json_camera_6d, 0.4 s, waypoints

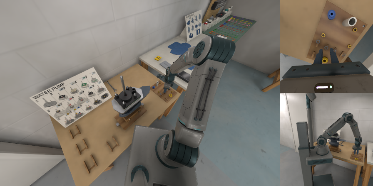R 233 -29 863, 0 58 82, 30 -78 55, 24. Base. Head 9 55. Camera 740, 0 -58 -82
{"arm": {"position": [0.233, -0.029, 0.863], "rotation": [-0.953, -0.246, 0.175, 0.302, -0.778, 0.551], "gripper": 0.024}, "base": [0.000, 0.000, 0.000], "head": [0.153, 0.958]}

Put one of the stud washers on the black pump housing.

{"arm": {"position": [0.233, -0.011, 0.890], "rotation": [-0.953, -0.246, 0.175, 0.302, -0.778, 0.551], "gripper": 0.024}, "base": [0.000, 0.000, 0.000], "head": [0.153, 0.958]}
